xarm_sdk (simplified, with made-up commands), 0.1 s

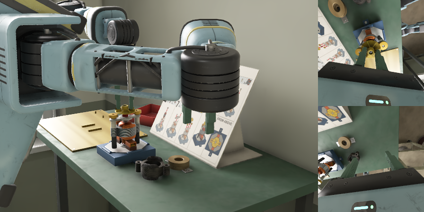R 415 -320 162, 0 0 -100, -11 -99 0, 80. L 395 -34 149, 1 0 -100, -80 61 -1, 26. Base. Camera -297 -1055 500, 60 75 -28, 78 -63 0
right.set_servo_cartesian([414.5, -319.9, 162.2, -179.9, -0.1, -6.6])
right.set_gripper_position(617)
left.set_servo_cartesian([395.2, -34.4, 149.4, -179.7, 0.2, -127.3])
left.set_gripper_position(197)
base.move(0.0, 0.0, 0.0)

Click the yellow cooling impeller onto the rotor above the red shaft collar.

right.set_servo_cartesian([414.5, -319.9, 161.9, -179.9, 0.0, -6.6])
left.set_servo_cartesian([395.5, -30.8, 155.9, -179.7, 0.2, -126.6])
base.move(-0.1, -0.1, 0.0)
